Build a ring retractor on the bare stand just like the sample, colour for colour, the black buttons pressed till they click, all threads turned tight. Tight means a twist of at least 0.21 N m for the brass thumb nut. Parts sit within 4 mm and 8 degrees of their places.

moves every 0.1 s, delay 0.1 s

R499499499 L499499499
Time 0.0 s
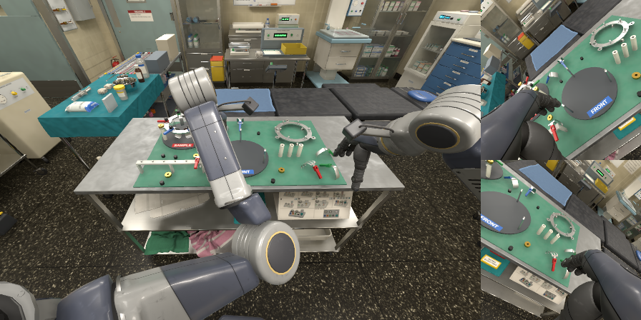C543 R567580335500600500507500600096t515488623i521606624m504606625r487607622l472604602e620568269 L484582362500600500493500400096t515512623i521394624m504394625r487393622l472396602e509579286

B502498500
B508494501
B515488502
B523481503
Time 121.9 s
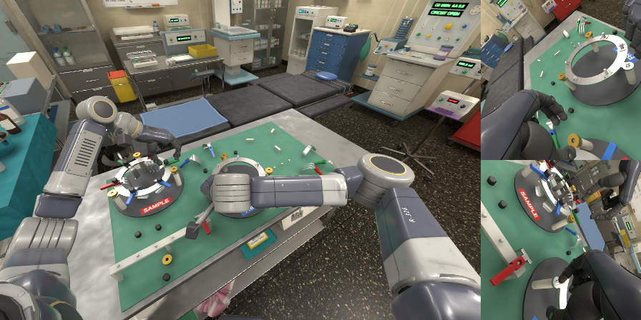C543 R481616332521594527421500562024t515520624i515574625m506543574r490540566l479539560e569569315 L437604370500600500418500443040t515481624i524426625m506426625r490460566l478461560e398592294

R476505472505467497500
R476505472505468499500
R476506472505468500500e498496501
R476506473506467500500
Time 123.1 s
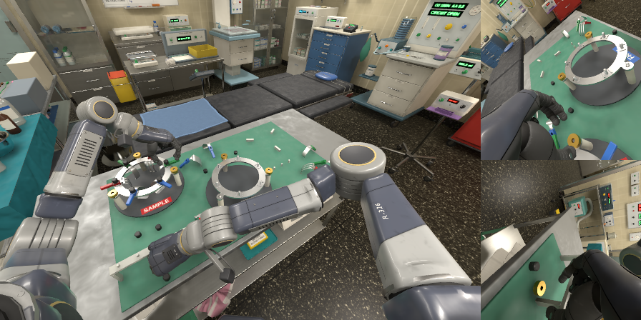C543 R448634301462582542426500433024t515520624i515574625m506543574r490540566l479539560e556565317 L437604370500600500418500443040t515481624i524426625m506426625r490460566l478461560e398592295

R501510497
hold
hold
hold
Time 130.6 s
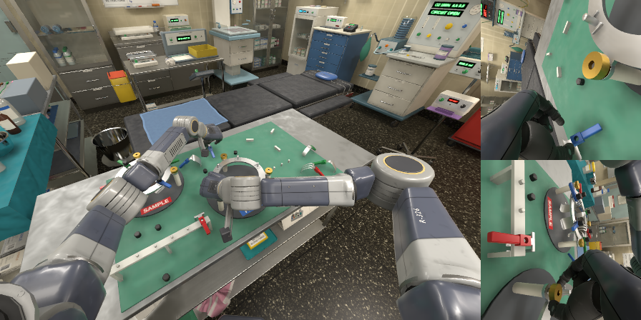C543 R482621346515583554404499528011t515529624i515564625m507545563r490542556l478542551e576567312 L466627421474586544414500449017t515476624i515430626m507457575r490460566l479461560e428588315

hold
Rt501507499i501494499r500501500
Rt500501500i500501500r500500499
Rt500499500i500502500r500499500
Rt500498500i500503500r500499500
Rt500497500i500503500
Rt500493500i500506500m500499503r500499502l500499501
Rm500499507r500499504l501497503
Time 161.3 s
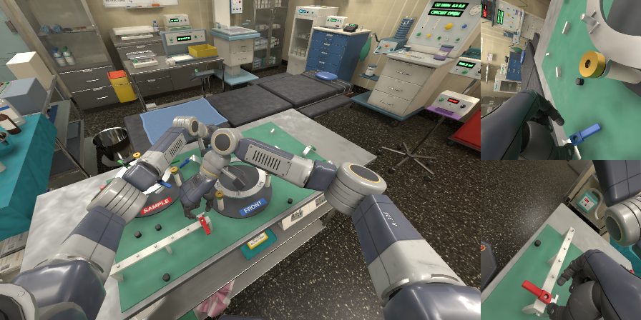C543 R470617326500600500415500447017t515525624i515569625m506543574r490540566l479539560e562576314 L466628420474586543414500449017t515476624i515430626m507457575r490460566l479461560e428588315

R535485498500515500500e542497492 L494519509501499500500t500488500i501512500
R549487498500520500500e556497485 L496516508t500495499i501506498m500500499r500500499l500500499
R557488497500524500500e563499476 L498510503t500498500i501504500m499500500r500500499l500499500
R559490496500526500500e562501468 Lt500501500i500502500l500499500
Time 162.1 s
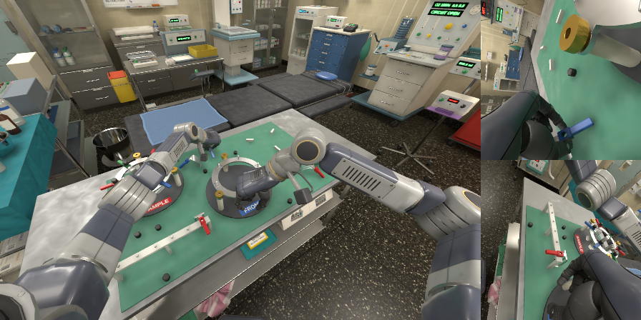C543 R513607325499600500401499510017t515525624i515569625m506543574r490540566l479539560e608575288 L463636425474586543414500449004t515468624i516442625m507457572r490460564l478460557e433588317

R560491497499526499500e536498447 Lm500500497r500500497
R559491497500525500500e528499446 L499496498i502514495m500500497l501499498
R556493497500524500500e522500447 L499487498m500500497r500500497l500500498
R552496498499523499500e515499454 L500474498
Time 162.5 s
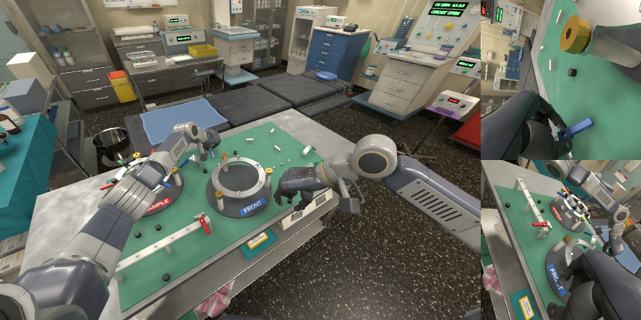C543 R538603324499600501412499547017t515525624i515569625m506543574r490540566l479539560e621575264 L463635425474586543414500449003t515468624i516442625m507456569r490460561l479459555e432587317

R540500498499518499500e509502464 L500458498m500500497r500499497l500500498
R526503498500511499500e504503477 L502446496499499499500
R512503499500505499500e501501491 L507442489497498498500t502486495i502513495m500500497l500499498
Re500500500 L514445481495496497500
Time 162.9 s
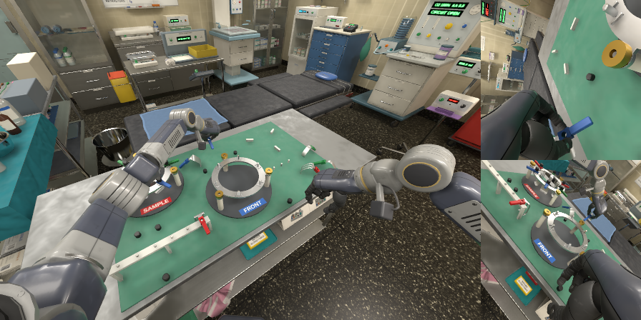C543 R554604323500600500425500566017t515524624i515569625m506543574r490540566l479539560e624576252 L464616424475587542415500448004t515468624i516442625m507456566r490459557l479459552e428580319

L524456470492493495500m500499498r500499499
R499499499500500500500 L532470461490491493500
L537483455489490491500e499500500
L539493453488489490500m500500499r499499499e501504499
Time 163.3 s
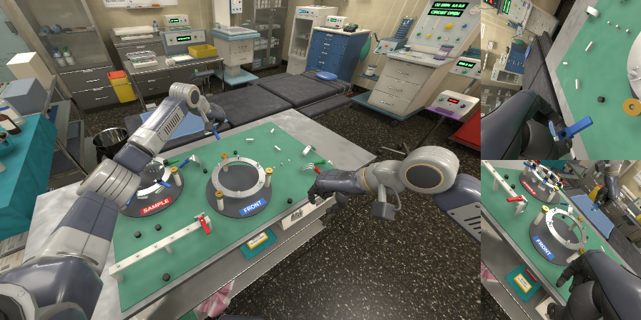C543 R554604323500600500426500567017t515524624i515569625m506543574r490540566l479539560e624576252 L476600409478593529421501439004t515467624i516442625m507455563r490458557l478459551e426577319

L539500452488489490500e504508499
R499500499 L539502452488489489500
L539501452489489489500
L538501453490489488500
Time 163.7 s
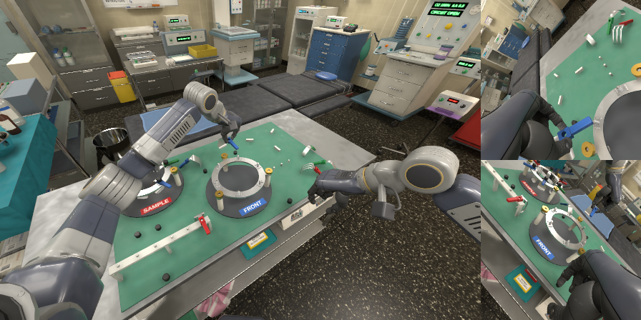C543 R554604324500600500426500567017t515524624i515569625m506543574r490540566l479539560e624576252 L494600388490599510432500427004t515467624i516442625m507455563r490458556l478459551e428582318

L537504453490489488500
L536510454490489488500e510519495
L533520458492490489500e507524491
L526530466494492491500e506529487
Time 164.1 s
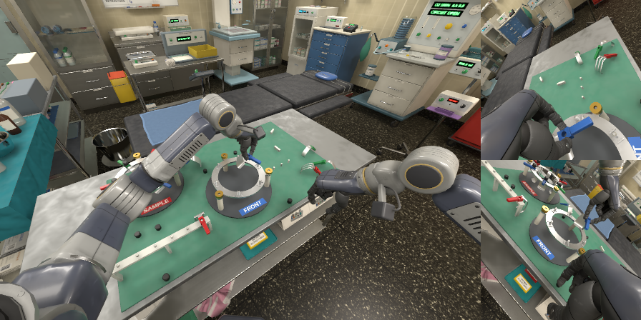C543 R554604324500600500426500567017t515524624i515569625m506543574r490540566l479539560e624576252 L510603368507600496445500416004t515467624i516442625m507455563r490458556l478459551e431591315

L515530479496495494500e503525487
L506525491498498497500e500517490
L501514497
hold
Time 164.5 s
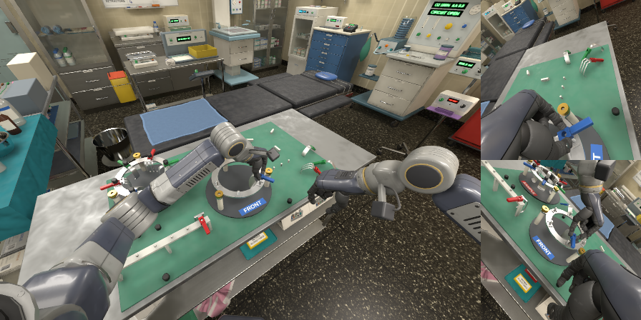C543 R554604324500600500426500567017t515524624i515569625m506543574r490540566l479539560e624576252 L517615360515598491451500413004t515467624i516442625m507455563r490458556l478459551e432599311

hold
hold
hold
L498499499
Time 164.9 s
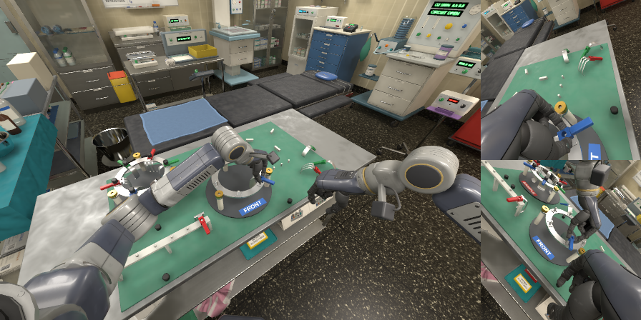C543 R554604324500600500426500567017t515524624i515569625m506543574r490540566l479539560e624576252 L517615360515599491450500413004t515467624i516442625m507455563r490458556l478459551e432599311

R498499499 L497500500
hold
hold
L499499499
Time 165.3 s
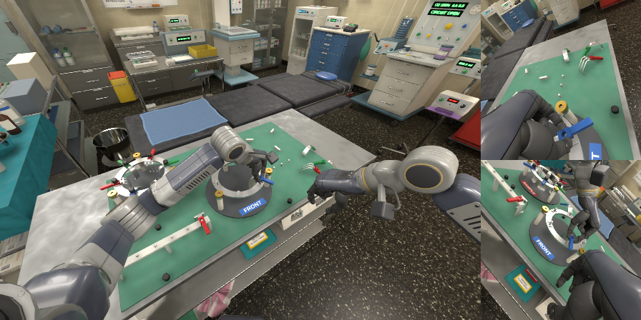C543 R554604324500600500426500567017t515524624i515569625m506543574r490540566l479539560e624576253 L516615360515599491450500413004t515467624i516442625m507455563r490458556l478459551e432599311

hold
R499499500500501500500
R503497508499505501500 L500503499501500501500
R508497518498510502500 L500509500t501490497i502510497
R516503532497518504500e498497512 L500513500t500496499i500503499
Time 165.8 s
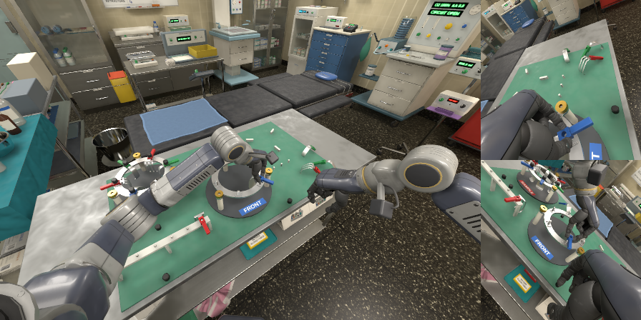C543 R555603326499600499429500571017t515524624i515569625m506543574r490540566l479539560e623575255 L517617360514599492450500413004t515467624i516442625m507455563r490458556l478459551e432600310

R522510544496525505500e497499515 L499514499t500501500i500499500
R525515551496528507500e495503518 L499509499t500502500i500498500
R525518552497529507500e494506519 Lt500503500i500497500
R526520552498530507500e492507521 Lt500504500i499496500
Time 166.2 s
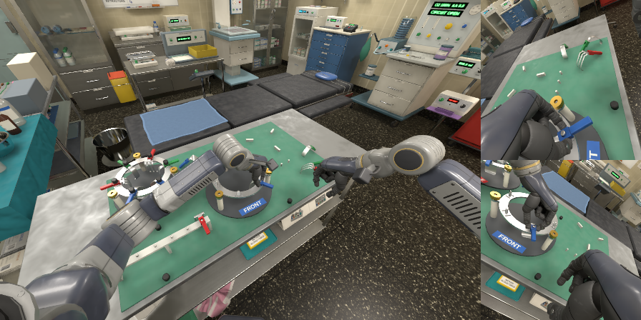C543 R565608346488599495459500591017t515524624i515569625m506543574r490540566l479539560e622576261 L517622360514599492450500413007t515470624i516439625m507455563r490458556l478459551e432602309

R526519552499530508500e491508522 Lt500506500i499492500m500501505r500500503l500501502
R526519552500530508500e489508524 Lm500501504r500501504l501502505
R526520551500529508500e487509525 L499498499m499501508r500502507l500501504
R524521548501528508500e486509524 L496489499500501500500r500500504
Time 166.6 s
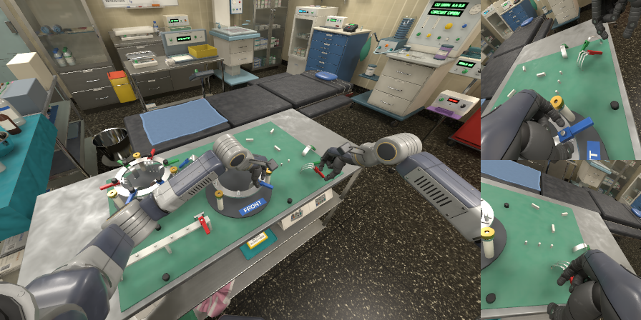C543 R576617369475597500503500600017t515524624i515569625m506543574r490540566l479539560e617579272 L517621360514599492450500413016t514475624i515432625m507456567r490459560l478460555e431602309

R522521544502526507500e485509524 L490481500501502501500m500499504r500500503l500500502
R516518533502520504500 L474478502501504501500m500500502r500500502
R509515520502513502500 L457480504501506502500m500500502r500500502l501500502
R503508509502506501500 L445483505501508503500m500500502r500500502e468495491
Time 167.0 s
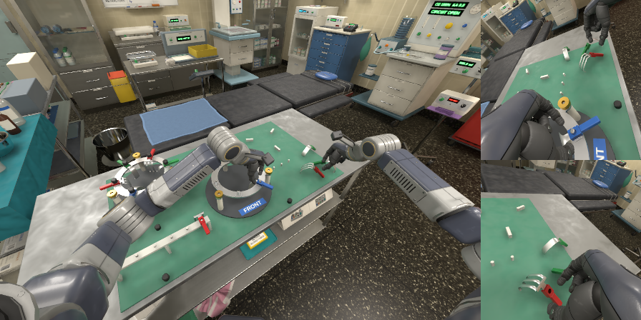C543 R584625386468594511535501594017t515524624i515569625m506543574r490540566l479539560e612582279 L509614361512599493447500415017t514476624i515430626m506457572r490459564l478460557e425599309

L441487505502509503500l500500502e466495488
L441488505502510502500r500501501e468496486
L442489505502510503500m500500501l500501501e472496486
L441490506502509503500e475494487
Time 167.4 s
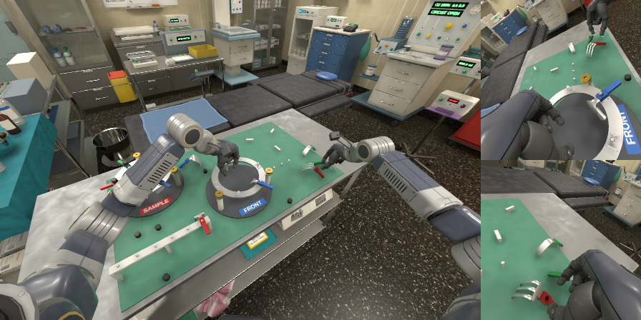C543 R585627388468594513538500592017t515524624i515569625m506543574r490540566l479539560e612583280 L484608364507600494435501424017t514476624i515430626m506457574r490460566l478460559e411597303

L441491506502509503500e476493488
L441490506502509502500l501500500
L442490506502509503500
L444492506502509503500
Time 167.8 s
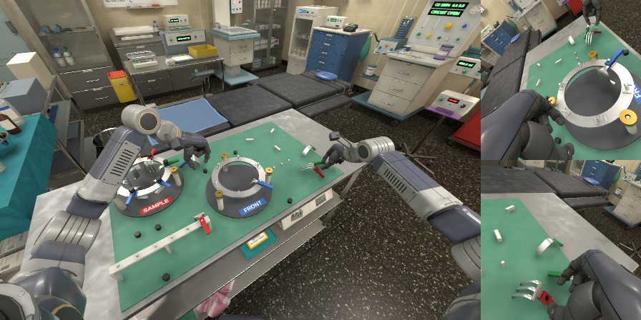C543 R585627388468594513538500593017t515524624i515569625m506543574r490540566l479539560e612583279 L458604367503600497426501433017t514476624i515430626m506457574r490460566l479461559e402594297

L448495505502509502500
L460499503502507501500
L474503502501504501500e493495496
L488503501
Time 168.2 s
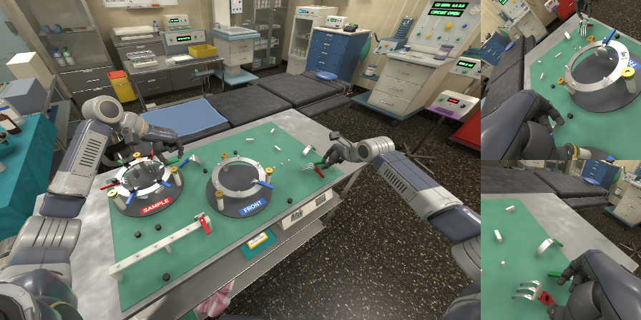C543 R585627388468594513538500593017t515524624i515569625m506543574r490540566l479539560e612583279 L438603370501600500419501442017t514476624i515430626m506457574r490460566l479461559e397592294

hold
hold
hold
hold
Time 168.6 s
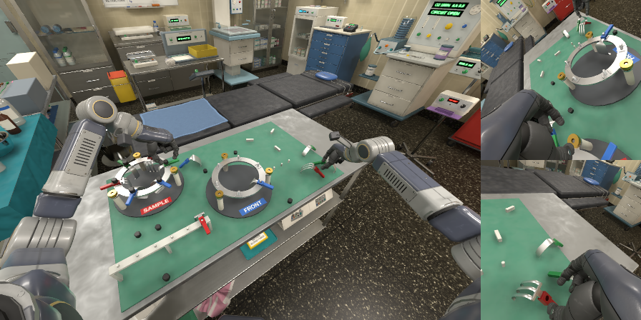C543 R585627388468594513538500593017t515524624i515569625m506543574r490540566l479539560e612583279 L437603370500600500418500442017t514476624i515430626m506457574r490460566l479461559e397592294

hold
L501500498
hold
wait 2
R498505500 L506502505500499500500
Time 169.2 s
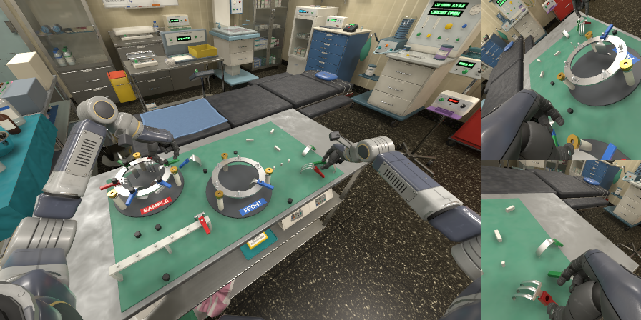C543 R585627388468594513538500593017t515524624i515569625m506543574r490540566l479539560e612583279 L437604370500600500418500442017t514476624i515430626m506457574r490460566l479461559e397592294

R496511501 L513507513500498500500
R495515501 L521519521501497501500
R495516502t500505500i500496500 L526531527501495501500
R495515501t500512500i500488500 L529539530500494500500
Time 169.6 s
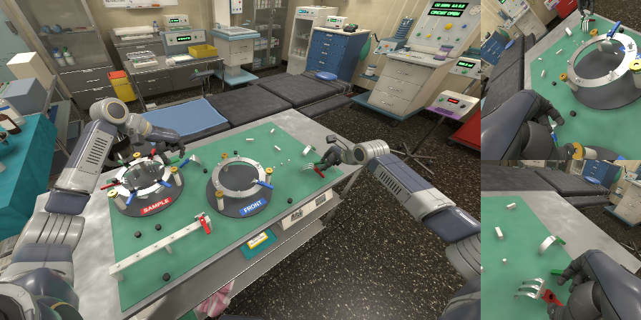C543 R584632389468594513538500593017t515525624i515569625m506543574r490540566l479539560e610586280 L444610377500600500420500439017t514476624i515430626m506457574r490460566l479461559e403593299

R496512500t500505499i500496499m500500499r500500499l500500499 L529542530500494500500
R497506500t500502500i500497500m500501500 L528541528501495500500e524505514
Rt500501500i500498500 L525539525501495500500e523503513
Rt501507498i501492498m500500499r500500499 L518532518501496500500e519503509
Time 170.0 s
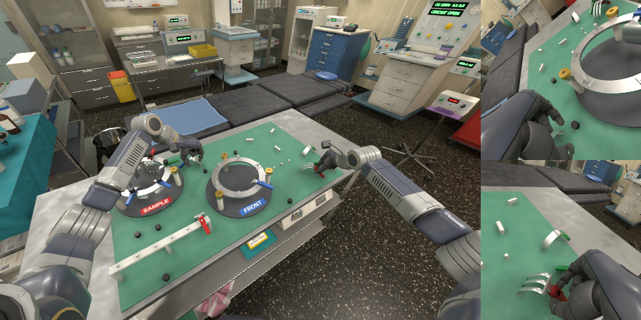C543 R582637389468594513538500593007t515531624i516562625m506544574r490540566l479539559e609588281 L456628390500600499426499433017t514476624i515430626m506457574r490460566l479461559e413596305

Rt501512496i502487496m500500497r500500497l501500497 L511523511
Rt501514495i502486495 L504512505
Rm500500497r500500497
Rt501513496m500500497r500500497l501500498
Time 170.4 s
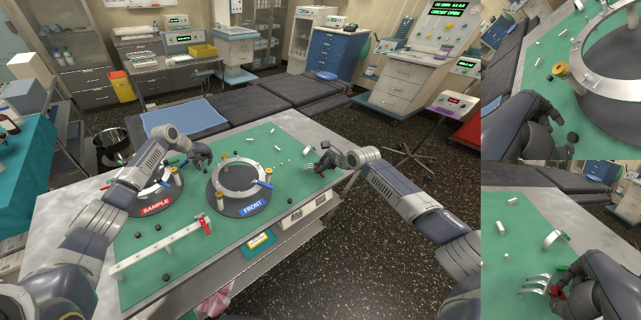C543 R582637389468594513538500593003t515533624i516559625m506544572r490540563l479539557e609588281 L460637395499600499427499431017t514476624i515430626m506457574r490460566l479461559e416597306

R499497498m500500497l501501498
R498487499500499499500m500500497r500500497l500500498e502491504
R494475500500496498500t502513496m500500497l500500498e503485507
R480466501499487496500m500500497r500501497l500500498e499480514
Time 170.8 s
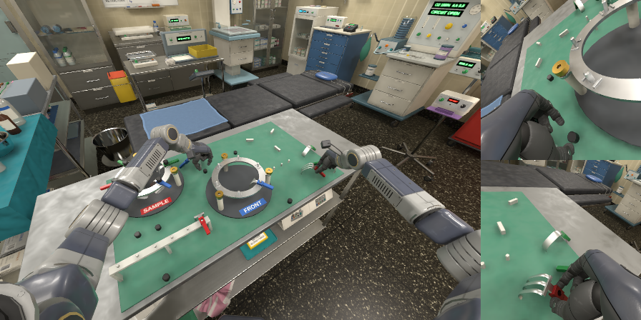C543 R582633389468594513537500593003t515533624i516559625m506544568r490540560l479540554e610584281 L460636395500600500427500431017t514476624i515430626m506457574r490460566l479461559e416597306

R465462501498478493500e494476521
R457465502498473490500m500500497l500501499e488477525
R454471502499471489500e483481527
R453477502501470490500m500501498r499501499l500501499e481483526
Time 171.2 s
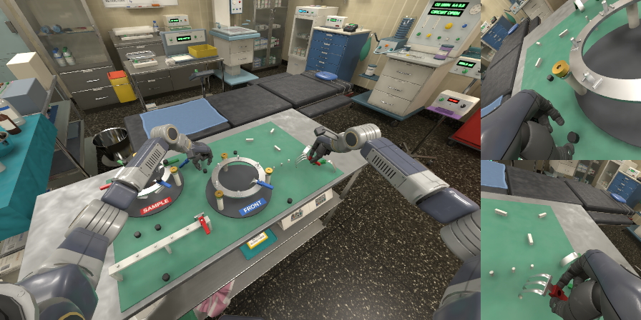C543 R567619390478597501504500600004t515533624i516559625m506545564r490541557l479540552e606575291 L460636395500600500427500431017t514476624i515430626m506457574r490460566l479461559e416597306

R453480501502470490500
R453481500503470490500
R453481500504470490500r500502499l500501499
R454481500506470491500
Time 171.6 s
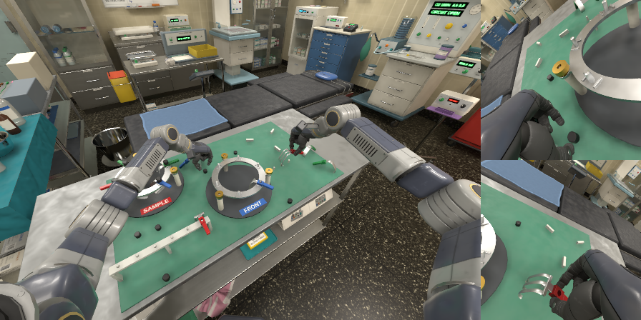C543 R547610391494600498459500591004t515533624i516559625m506545563r490542557l478541551e596569301 L460636395500600500427500431017t514476624i515430626m506457574r490460566l479461559e416597306

R454481499507470491500e472489521
R454481499507470492500e471487519
R455482499508470493500e469490518
R456483499509470494500e469493515
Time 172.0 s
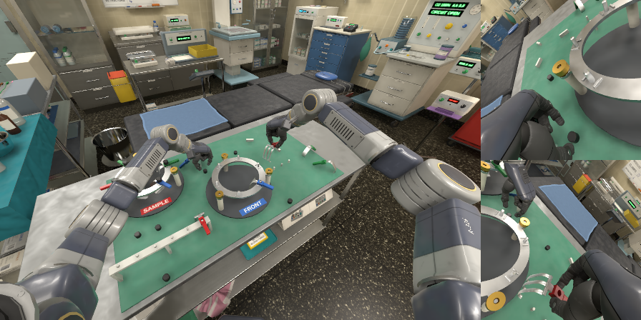C543 R527602392506600508423500564004t515533624i516559625m506545563r490543556l478542551e585564309 L460636395500600500427500431017t514476624i515430626m506457574r490460566l479461559e416597306

R456486499510470495500e468494514
R456494498511470496500
R457504498511471498500
R465524499509475499500
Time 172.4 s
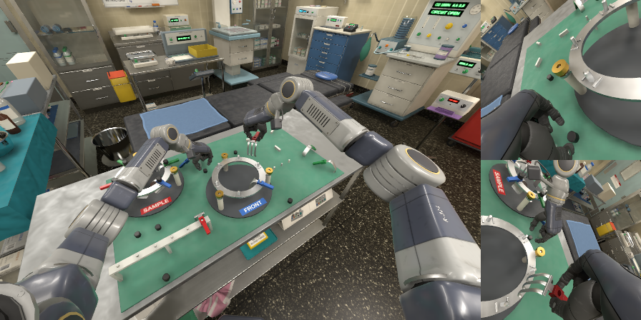C543 R508598392506597525403500524004t515533624i516559625m506545563r490543556l478542551e572564314 L460636395500600500427500431017t514476624i515430626m506457574r490460566l479461559e416597306

R474540499507481499500 L501499499
R486539499504489500500
R496528499502496500500e493513499
R501514498e498505499
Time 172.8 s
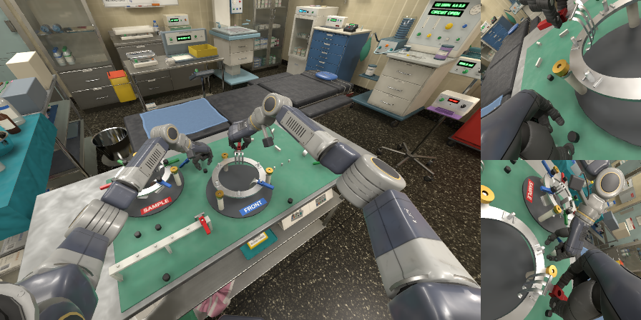C543 R498613393500594534400500500004t515533624i516559625m506545563r490543556l478542551e566572314 L460636395500600500427500431017t514476624i515430626m506457574r490460566l479461559e417596306

R501504497
hold
hold
hold
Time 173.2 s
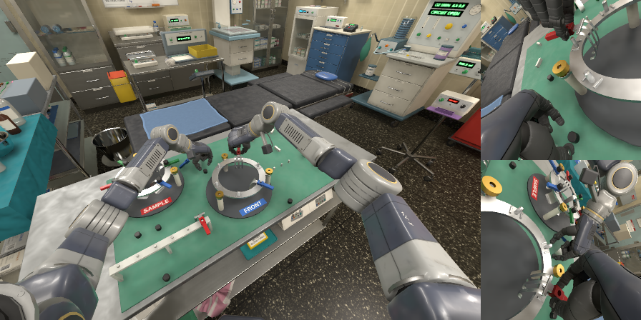C543 R498616393500594534400500500004t515533624i516559625m506545563r490543556l478542551e566574314 L460637395500600500427500431017t514476624i515430626m506457574r490460566l479461559e417597306

hold
hold
R502498498
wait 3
R500503499 L500506498500499500500
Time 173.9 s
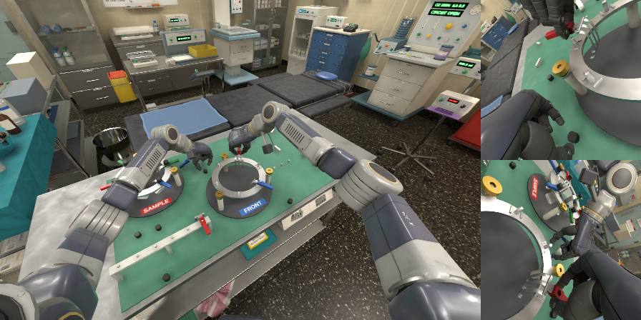C543 R498615393500594534400500500004t515533624i516559625m506545563r490543556l478542551e566573314 L460637395500600500427500431017t514476624i515430626m506457574r490460566l479461559e417597306

R500507499 L500512498t500497500i500505500
R500509498 L500514498t501489500i501511500
R500508498t501510497i501490497 L501512499t501497500i501504499
R500509498t500503499i500497499 L501507499501500500500t500499500i500503499
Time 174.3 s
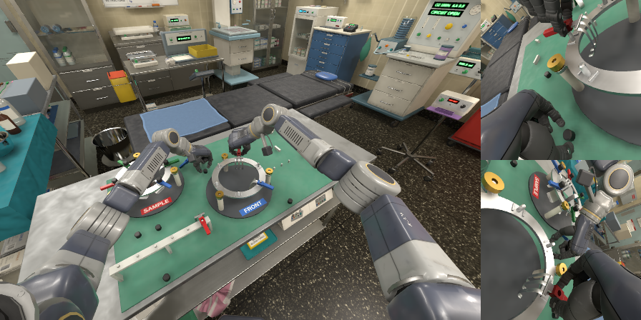C543 R498619393500594534400500500004t515533624i516559625m506545563r490543556l478542551e566575314 L460642394500600500428500431008t515470624i516437626m506457574r490460566l479461559e418599305

R501511498t500499500i500501500 Li500502500
R501507498t500498500i500502500 Lt500495499i500506499m500500499
Rt500497500i500503500 L500499499t501489497i502511497m500500497r500500497l500500498
Rt500496500i500504500 Lt500500501i500499500m499500500r500500501l500500501
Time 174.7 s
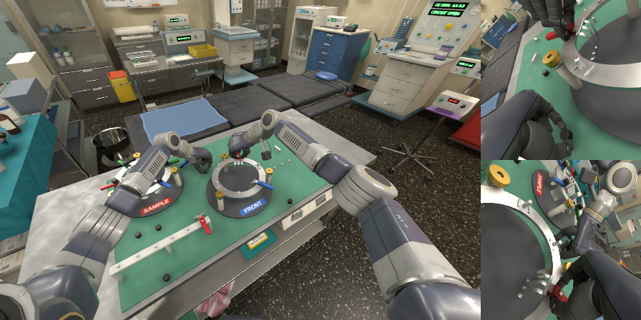C543 R498622393500594534400500500007t515531624i516561625m506545563r490543556l478542551e565577313 L460643395500600500428500431006t515470624i516440625m506457574r490460566l479461559e418600304

Rt500494500i499508500m500498503r500498504l500498504 Lt500496499i500504499m499500500r500499500l501500500
Ri499508500m500499504r500499503l500499503 Lt501490497i501510497m500500498r500499498l500499498
R501497499i499507500m500499507r500498506l501498506 L501498498t501486496i502513496r500500497l501500497
R501487499i500505500m500500504r500499504l501500503 L501488498m501500497r500500497l501500497
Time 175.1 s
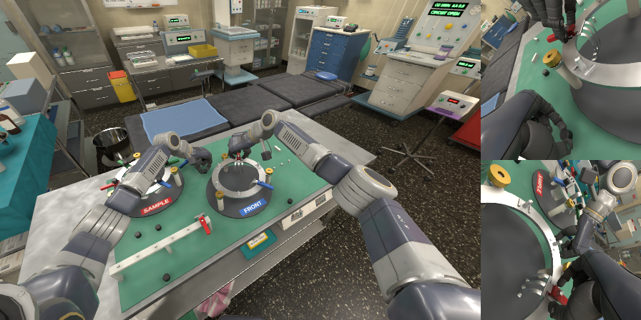C543 R498622393500594534400500500016t515526624i515569625m506544567r490542559l478540554e565577313 L460643395500600500428500431005t515469624i516441625m506457572r490459564l479460558e418600304

R503475499500502500500i500501500r500500504l500500503 L501476498m500500497r500500497l501500498
R515465500499509500500i500498500m500500502r500500502l500500502e513483501 L504461499i502513495m500500497l500500498
R529463501497518500500i500497500r500500502e523479499 L511450499t502487496m500500497r500500497l500500498
R540475503496526501500m500500502r500500502e529484495 L523447498
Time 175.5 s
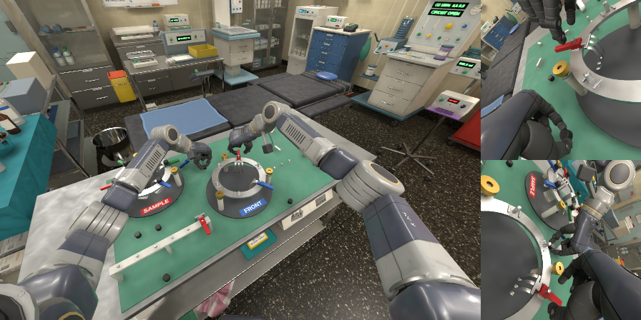C543 R502611393503594533400500510017t515525624i515571625m506544571r490541564l478540558e572570313 L461630395500600501428500430005t515468624i516441625m506456568r490460561l479460555e417594307

R546490504495530502500m500500502r500500502l501500501e530492491 L534452497i502512496m500500497r500499497l500499498
R548501505495531502500m500500502r500499501e528496489 L546464497
R548506505496531503500m500500502 L554476498m500500497r500499498l500499498
R548509504496531503500l500499501 L555489498e528486516
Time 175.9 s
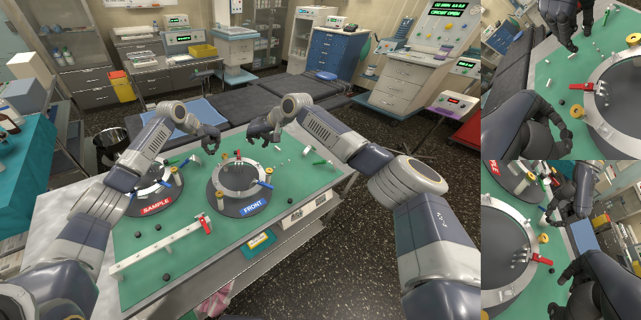C543 R522607395513597522414500551017t515525624i515570625m507543573r490540566l479540559e585568309 L477612394500600500428500431005t515468624i516441625m507456565r490459558l479459552e423586315

R548510504496531503500 L551498497
R547509504497532504500 L536507497m500499499r499499499l500499499
R547510504497532504500e514499491 L519514498
R547510504497531504500e511497493 L506511499
